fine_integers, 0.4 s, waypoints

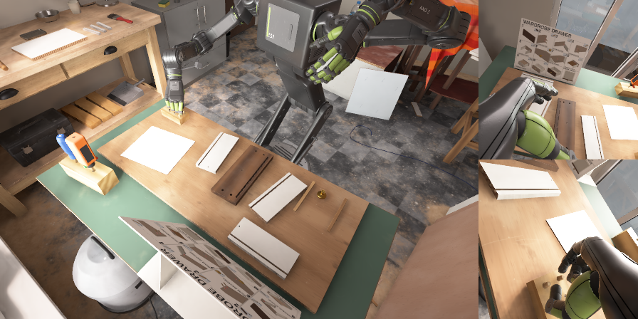R 527 -137 883, 0 -1 -100, 60 80 -1, 9, tips 18 30 106, 18 65 107, 6 43 74, -10 40 66, -21 39 60. L 353 340 1257, 35 -65 -68, -77 -61 19, 96, tips 15 12 123, 21 -106 124, 4 -106 125, -13 -107 122, -28 -104 102. Base. Camera 941 719 1594, -44 -50 -74, -76 65 1
52691,-13656,88316,9824,29772,-130,908,1766,2986,10610,1758,6454,10733,635,4334,7418,-1000,4002,6620,-2138,3915,5980,35287,34015,125665,22913,-9906,8545,9600,1502,1196,12309,2112,-10563,12425,399,-10616,12531,-1256,-10692,12153,-2815,-10435,10223,0,0,0

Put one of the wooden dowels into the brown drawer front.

52698,-13657,87948,9841,29756,-124,888,1760,2973,10587,1723,6456,10722,633,4337,7465,-1005,4008,6690,-2103,3917,6026,35310,34025,125657,22919,-9916,8553,9600,1501,1195,12310,2112,-10562,12425,399,-10616,12531,-1257,-10692,12153,-2816,-10435,10223,0,0,0
